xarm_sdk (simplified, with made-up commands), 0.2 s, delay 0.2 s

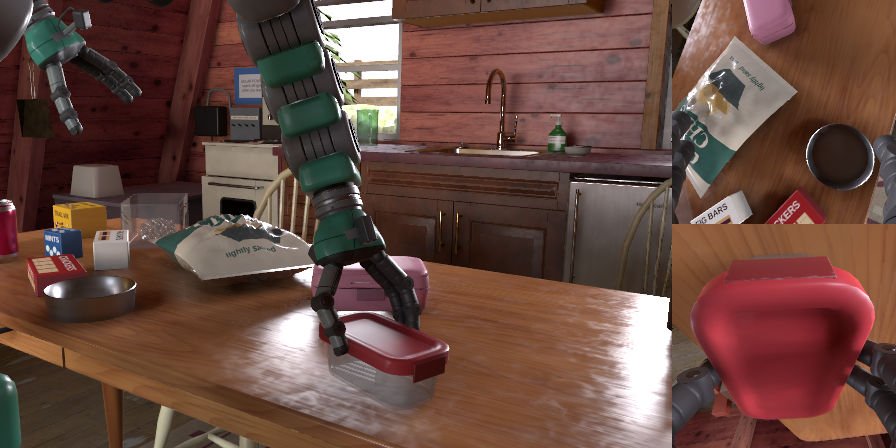R 489 -451 65, -19 -39 -90, 90 -44 0, 86, tips 0 -51 146, 12 52 146, -12 52 147. L 582 53 327, 37 -44 -82, -93 -12 -35, 126, tips 0 75 145, 12 -74 147, -12 -74 147. Camera -184 -720 321, 89 42 -17, 43 -90 1
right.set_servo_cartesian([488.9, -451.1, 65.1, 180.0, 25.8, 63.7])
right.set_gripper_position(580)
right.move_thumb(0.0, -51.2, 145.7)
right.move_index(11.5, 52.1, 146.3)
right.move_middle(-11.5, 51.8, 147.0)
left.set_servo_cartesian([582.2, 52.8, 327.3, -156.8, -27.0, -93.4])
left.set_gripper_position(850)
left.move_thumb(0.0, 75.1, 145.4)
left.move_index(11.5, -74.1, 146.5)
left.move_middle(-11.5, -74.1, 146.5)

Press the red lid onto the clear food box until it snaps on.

right.set_servo_cartesian([489.0, -451.1, 61.1, 180.0, 25.9, 63.7])
right.set_gripper_position(624)
right.move_thumb(0.0, -55.4, 145.6)
right.move_index(11.5, 55.6, 146.2)
right.move_middle(-11.5, 55.4, 146.8)
left.set_servo_cartesian([582.3, 52.9, 327.3, -156.8, -27.0, -93.4])
